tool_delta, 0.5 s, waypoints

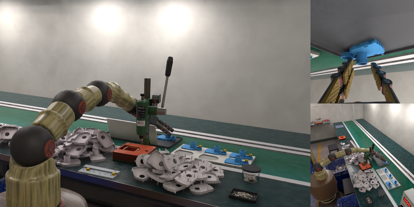R 81 540 1935, 68 58 45, -56 1 83, 44. Base. Camera 596, 1 20 98, 100 -3 0

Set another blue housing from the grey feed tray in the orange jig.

R501500505499500501472 B500500500
